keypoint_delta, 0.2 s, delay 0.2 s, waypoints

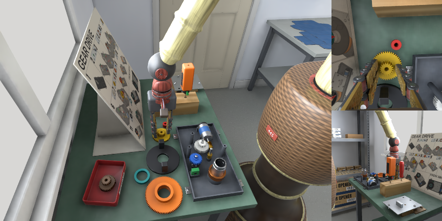R -7 584 510, 0 100 0, 99 0 15, 38. Base. Camera 617, 1 69 73, 100 -2 0

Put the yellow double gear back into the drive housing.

R499503499523500504478500498 B500500500
